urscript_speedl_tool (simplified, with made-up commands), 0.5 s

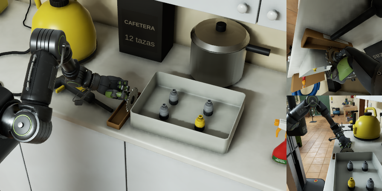R -50 1144 1309, 90 -2 -45, 33 70 63, 17, tips 18 28 98, 20 72 98, 6 50 62, -12 48 55, -26 46 51. Camera 1222, 0 65 76, 100 0 0

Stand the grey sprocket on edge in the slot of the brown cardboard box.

speedl(in_tool([0.001, 0.002, -0.001, 0.00, 0.00, 0.00]), a=5)
rq_move(204)
set_thumb([-0.002, -0.014, 0.008])
set_index([-0.002, 0.016, 0.005])
set_middle([0.000, 0.000, 0.000])
set_ring([0.000, 0.000, 0.000])
set_little([0.000, 0.000, 0.000])
